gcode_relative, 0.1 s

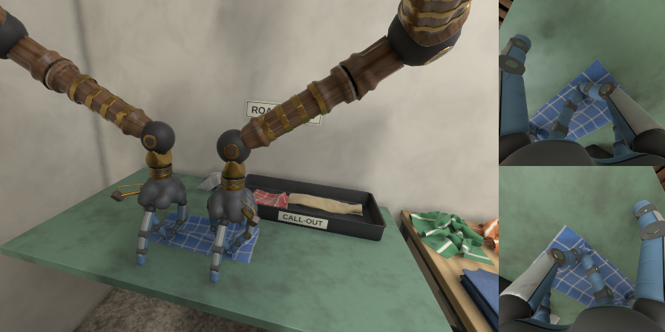R 489 -26 32, 0 0 -100, 0 100 0, 0, tips 0 -9 180, 115 0 177, 0 10 181, -116 0 177. L 483 170 31, 0 0 -100, -4 100 0, 0, tips 0 9 179, 116 0 177, 0 -11 179, -116 0 177. Base. Camera -42 -196 485, 90 22 -36, 26 -96 6

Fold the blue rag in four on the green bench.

T1 G91 G1 X0.0 Y0.6 Z0.4 A0.0 B0.0 C0.0 S0.2
T2 G91 G1 X0.0 Y0.0 Z0.0 A0.0 B0.0 C0.0 S0.0
